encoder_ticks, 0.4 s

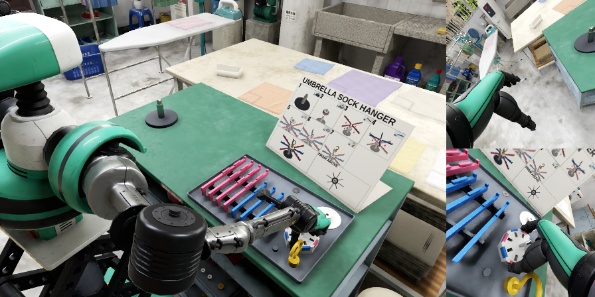R joints 65 120 -84 109 105 -26 -9, 338 -578 880, 1 0 -100, 99 -14 1, 80, tips 15 0 125, 24 94 125, 6 95 125, -10 40 63, -21 39 57. L joints 124 100 -82 94 92 -87 -6, 397 563 1131, 0 0 -100, -100 0 0, 96, tips 15 12 123, 21 -106 124, 4 -106 125, -13 -107 122, -28 -104 102. Torso joints 233. Base. Camera -217 -692 1578, 66 44 -61, 56 -83 0
2784,3415,1090,3289,3245,1754,1942,80,15,0,125,24,94,125,6,95,125,-10,40,63,-21,39,57,3458,3191,1117,3119,3093,1056,1978,96,15,12,123,21,-106,124,4,-106,125,-13,-107,122,-28,-104,102,233,0,0,2048

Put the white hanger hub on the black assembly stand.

2801,3467,1192,3314,3277,1641,1951,65,18,43,120,23,71,125,6,73,122,-10,40,59,-21,40,53,3458,3191,1116,3118,3093,1056,1978,96,15,12,123,21,-106,124,4,-106,125,-13,-107,122,-28,-104,102,234,0,0,2048
